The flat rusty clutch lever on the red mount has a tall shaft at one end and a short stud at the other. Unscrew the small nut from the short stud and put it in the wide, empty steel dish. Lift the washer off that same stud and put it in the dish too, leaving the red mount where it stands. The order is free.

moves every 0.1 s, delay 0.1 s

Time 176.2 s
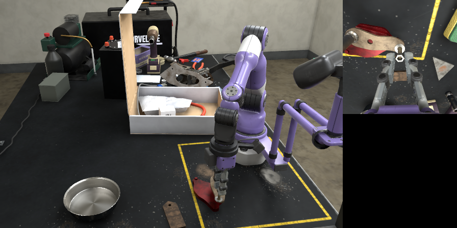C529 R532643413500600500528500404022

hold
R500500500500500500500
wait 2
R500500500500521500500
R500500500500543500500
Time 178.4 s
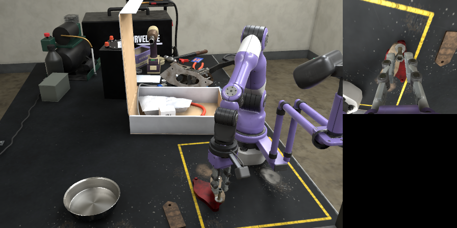C529 R532643413500600500413500450015

R500500500500443500500
R500500500500445500500
R500500500500454500500
R500500500500465500510
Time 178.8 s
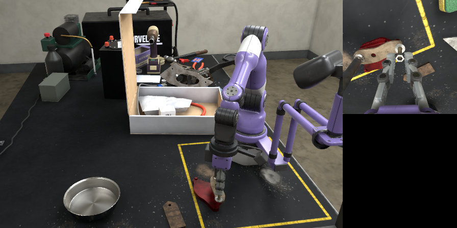C529 R532643413500600500483500401015

R500500500500473500507
R500500500500484500500
R500500500500511500500
R500500500500537500500
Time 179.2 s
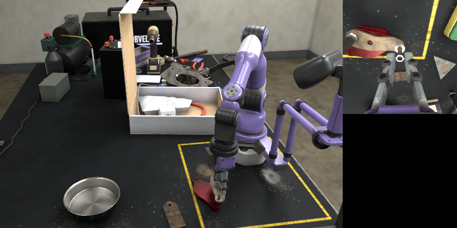C529 R532643413500600500524500403016

R500500500500552500500
R500500500500557500500
R500500500500558500500
R500500500500558500500
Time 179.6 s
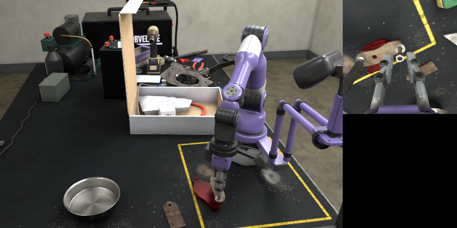C529 R532643413500600500456500410022

R500500500500558500500
R500500500500555500500
R500500500500546501500
R500500500500536501489
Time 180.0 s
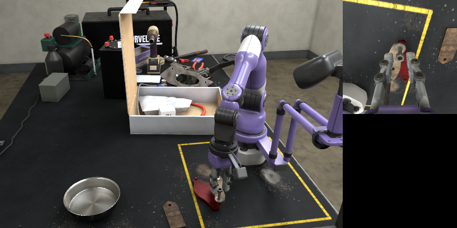C529 R532643413500600500403500476022

R500500500500527500500
R500500500500516500500
R500500500500489500500
R500499500500463500500
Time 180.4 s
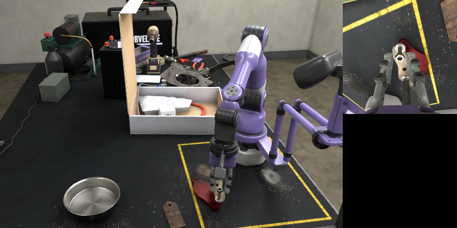C529 R532643413500600500402500518022

R500500500500448500500
R500500500500443500500
R500500500500442499500
R500500500500442499497
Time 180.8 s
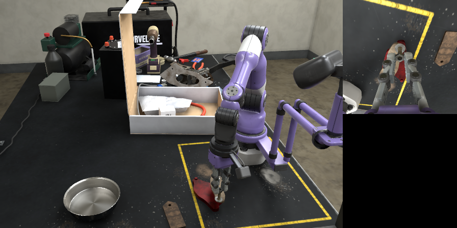C529 R532643413500600500414500450014

R500500500500442500497
R500500500500445500497
R500500500500454500497
R500500500500464500508
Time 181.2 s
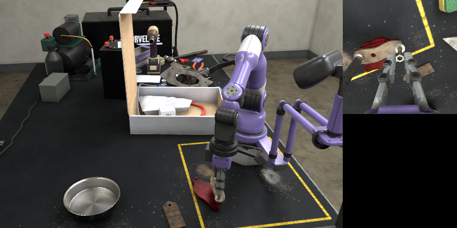C529 R532643413500600500483500402014

R500500500500473500500
R500500500500481500500
R500500500500490500500
R500500500500497500500
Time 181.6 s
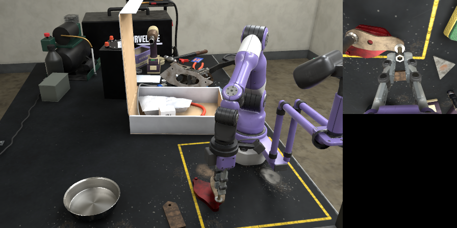C529 R532643413500600500526500404015

hold
hold
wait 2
R500500500500521500500
R500500500500543500500
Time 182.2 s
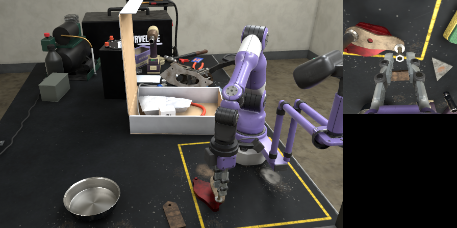C529 R532643413500600500529500404022

R500500500500553500500
R500500500500557500500
R500500500500558500500
R500500500500558500500
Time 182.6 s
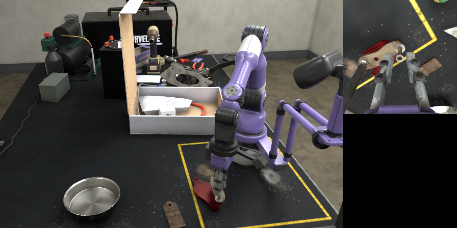C529 R532643413500600500446500416022

R500500500500558500500
R500500500500555500500
R500500500500546500500
R500500500500536500489
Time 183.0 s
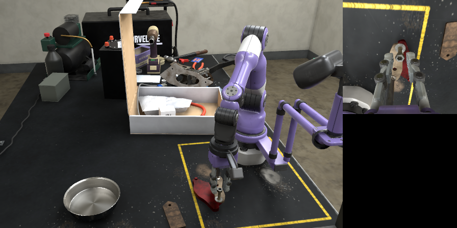C529 R532643413500600500401500485022

R500500500500527500500
R500500500500516500500
R500500500500489500500
R500500500500462500500
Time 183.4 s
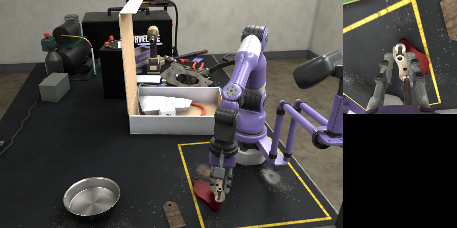C529 R532643413500600500401500515018

R500500500500448500500
R500500500500443500500
R500500500500442500497
R500500500500442500497
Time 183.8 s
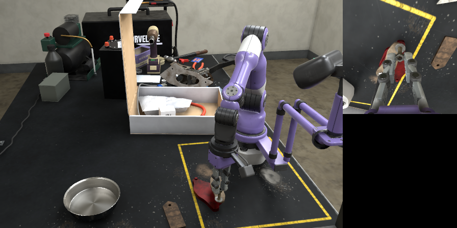C529 R532643413500600500420500440014

R500500500500443500497
R500500500500445500497
R500500500500454500497
R500500500500464500508
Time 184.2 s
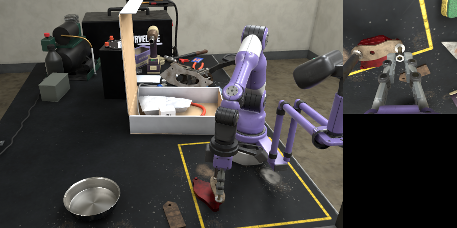C529 R532643413500600500491500400014

R500500500500473500500
R500500500500483500500
R500500500500504500500
R500500500500525500500
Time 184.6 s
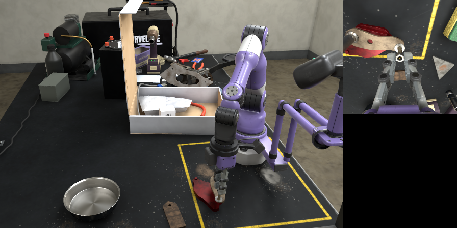C529 R532643413500600500524500403015

R500500500500537500500
R500500500500543499500
R500500500500544499500
R500500500500542500489
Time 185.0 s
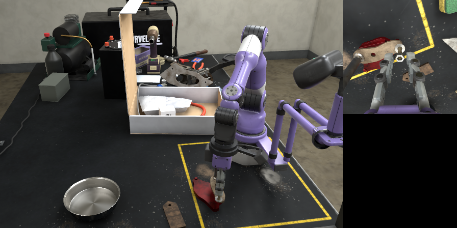C529 R532643413500600500475500403022

R500500500500531500500
R500500500500516500500
R500500500500494500500
R500500500500474500500
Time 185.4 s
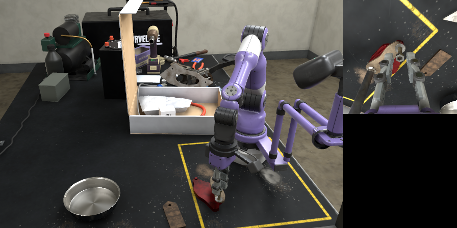C529 R532643413500600500436500423018

R500500500500463500500
R500500500500458500500
R500500500500456500500
R500500500500458500508
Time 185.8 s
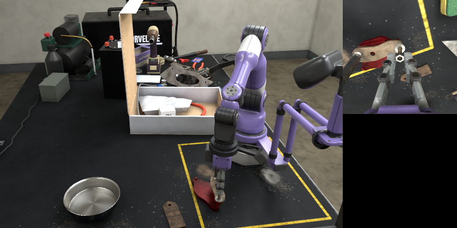C529 R532643413500600500479500402014

R500500500500469500500
R500500500500482500500
R500500500500492500500
R500500500500497500500
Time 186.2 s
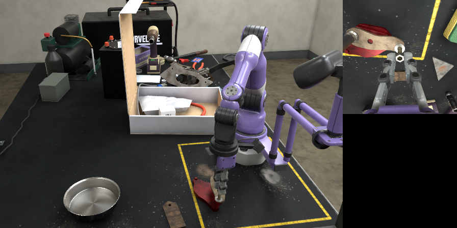C529 R532643413500600500528500404014

hold
hold
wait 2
R500500500500522500500
R500500500500544500500
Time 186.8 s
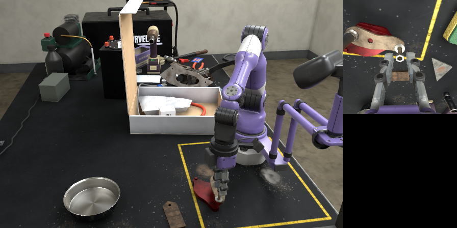C529 R532643413500600500529500404022

R500500500500553500500
R500500500500556500500
R500500500500558500500
R500500500500558500500
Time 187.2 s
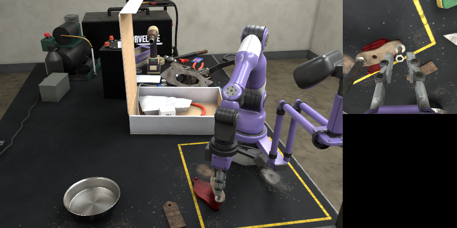C529 R532643413500600500456500410022

R500500500500558500500
R500500500500555500500
R500500500500546500500
R500500500500536500489
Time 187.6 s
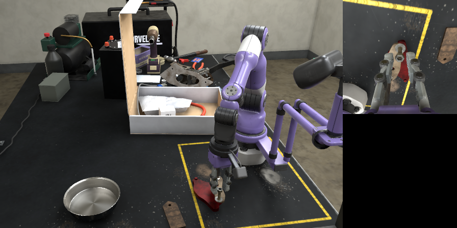C529 R532643413500600500403500476022

R500500500500527500500
R500500500500516500500
R500500500500489500500
R500500500500462500500
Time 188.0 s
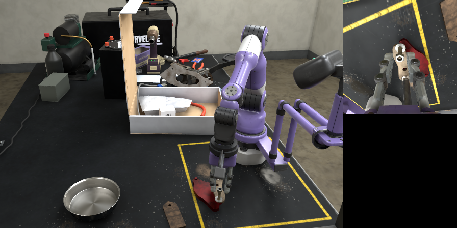C529 R532643413500600500402500518022

R500500500500448500500
R500500500500443500500
R500500500500442500500
R500500500500442500500
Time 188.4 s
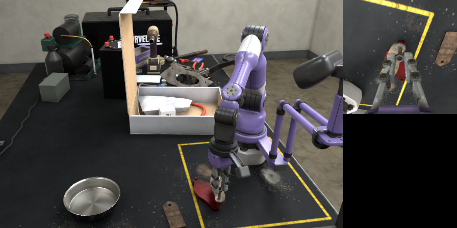C529 R532643413500600500414500450014

R500500500500442500500
R500500500500445500500
R500500500500454500497
R500500500500464500510
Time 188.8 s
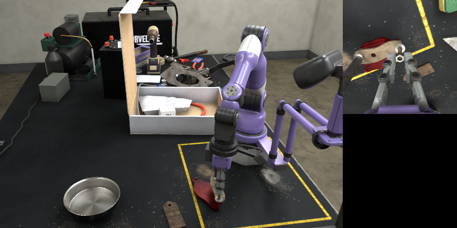C529 R532643413500600500483500402014

R500500500500473500508
R500500500500483500500
R500500500500505500500
R500500500500525500500
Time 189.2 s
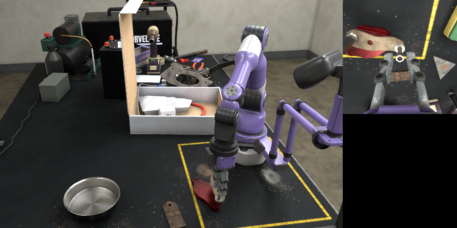C529 R532643413500600500525500403022

R500500500500537500500
R500500500500543500500
R500500500500544500500
R500500500500542500489
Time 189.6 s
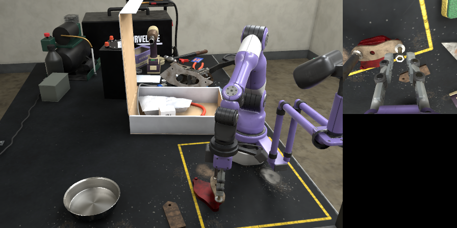C529 R532643413500600500475500403022

R500500500500531500500
R500500500500516500500
R500500500500494500500
R500500500500474500500
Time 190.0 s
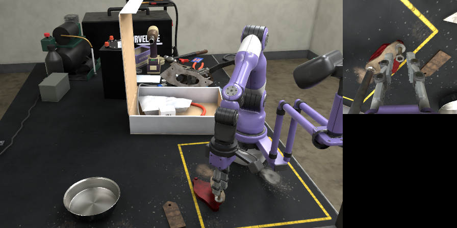C529 R533643413500600500434500424021

R500500500500463500500
R500500500500458500500
R500500500500456500497
R500500500500458500510
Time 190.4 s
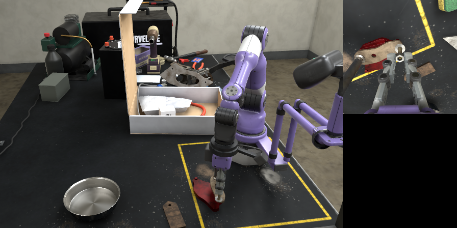C529 R533643413500600500479500402014

R500500500500469500508
R500500500500481500500
R500500500500492500500
R500500500500498500500
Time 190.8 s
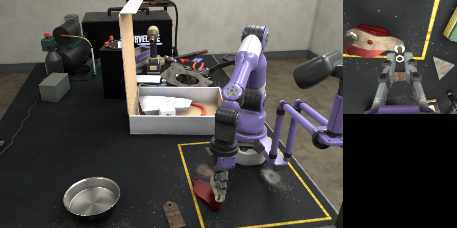C529 R533643413500600500527500404019

hold
hold
hold
hold
R499500500500517500500
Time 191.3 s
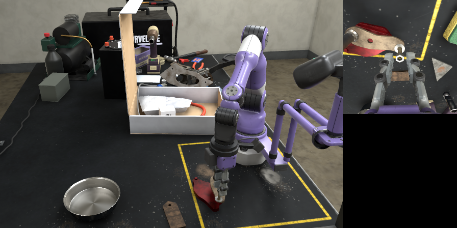C529 R533643413500600500529500404022

R499500500500534500500
R500500500500543500500
R500499500500548500500
R500499500500550500500
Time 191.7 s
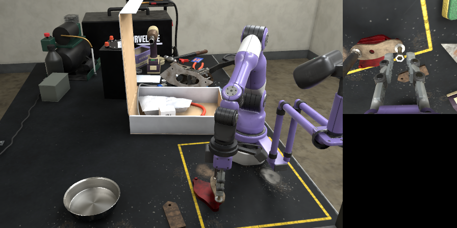C529 R532643413500600500477500403022

R500500500500547500489
R500500500500535500500
R500500500500519500500
R500500500500493500500
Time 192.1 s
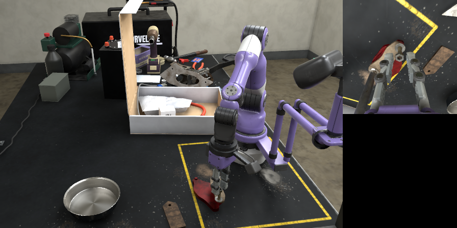C529 R532643413500600500426500433022

R500500500500470500500
R500500500500458500500
R500500500500453500500
R500500500500451500497
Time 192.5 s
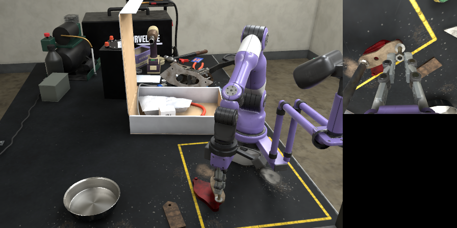C529 R532643413500600500464500407014

R500500500500450500500
R500500500500450500500
R500500500500449500500
R500500500500450500500
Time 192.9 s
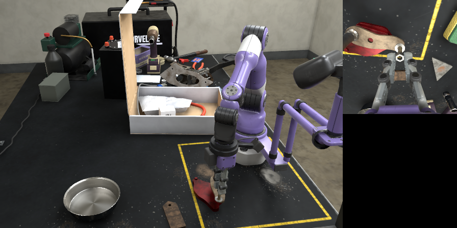C529 R532643413500600500538500408014

R500500500500453500500
R500500500500464500500
R500500500500478500500
R500499500500490500500
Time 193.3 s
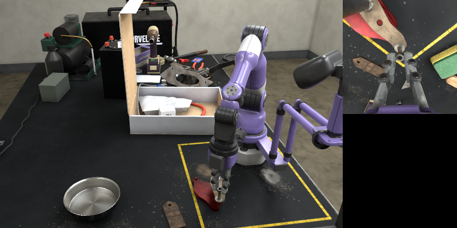C529 R532643413500600500585500447014

R500498500
R500497500
R500497500
hold
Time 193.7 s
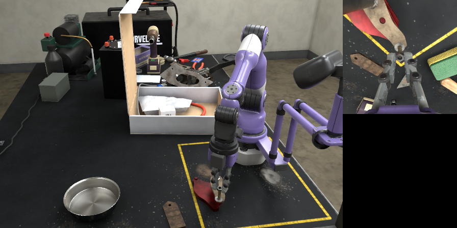C529 R532642413500600500587500452014

hold
hold
R499496500500501500500
R497491499498504501500
R490491496493512503500
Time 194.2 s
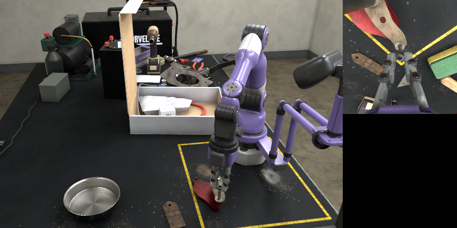C529 R532640413500600499587500450014

R482493493488521505500
R474493491483530506500
R467492491479537505500
R463492493476542504500
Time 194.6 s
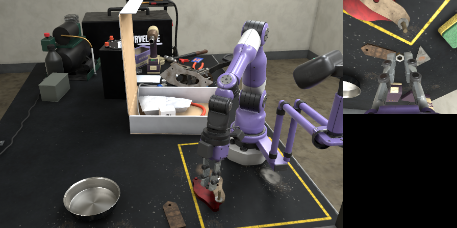C529 R523637409489597480563492423014

R460491495474544503500
R459490498472543501500
R459491502471543498500
R459492505471542496500
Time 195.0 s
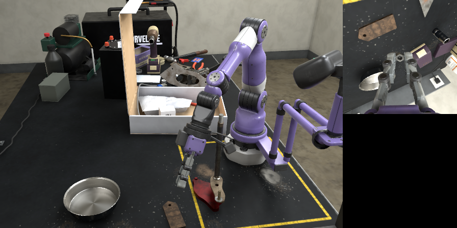C529 R505633408466584457505456410014

R458494508470541493500
R458498510470541490500
R459503511470540488500
R458508511470539486500
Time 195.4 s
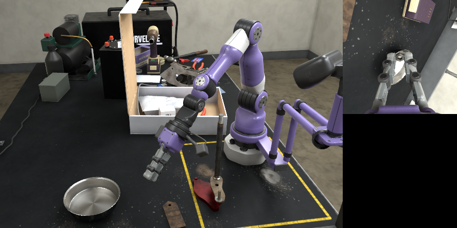C529 R486631411447569451450427453014

R458512512470539484500
R458516512470538483500
R457518512469537482500
R458519513469536483500
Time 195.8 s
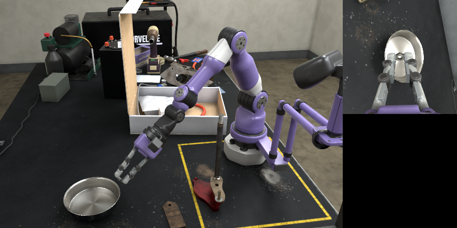C529 R470636415436562455426435514014

R461519513470533485500
R467518511474528489500
R474515508480522492500
R483512505487514495500
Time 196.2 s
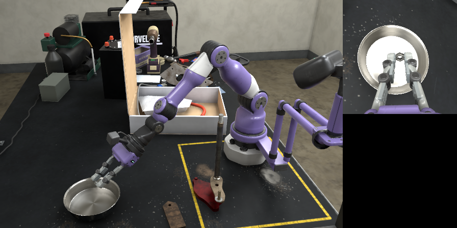C529 R451645421429559462439475575014

R490509502493507498500
hold
R499502500
hold
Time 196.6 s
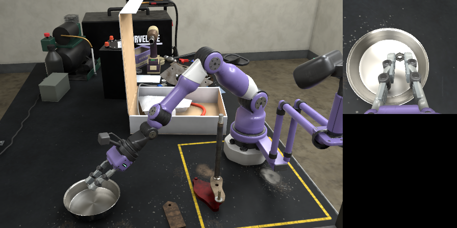C529 R447648422427557463446484583014

hold
R501504500
R503510500
R503515501
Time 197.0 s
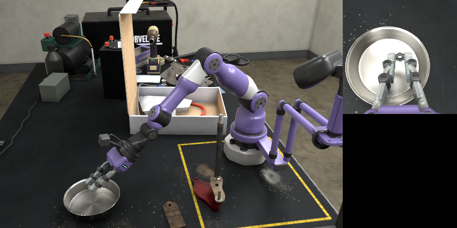C529 R448649422427557463446484582014

R501517501
R501514500
R501508500500500500512
R500503500
